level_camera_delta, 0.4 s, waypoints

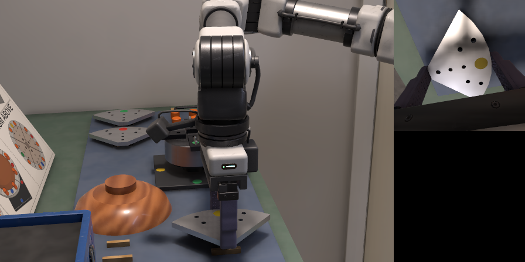R 24 400 721, -1 100 0, -11 0 99, 87. Camera 446, -1 35 94, 100 3 0

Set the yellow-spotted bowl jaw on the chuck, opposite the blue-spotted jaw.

R478423554500459500491
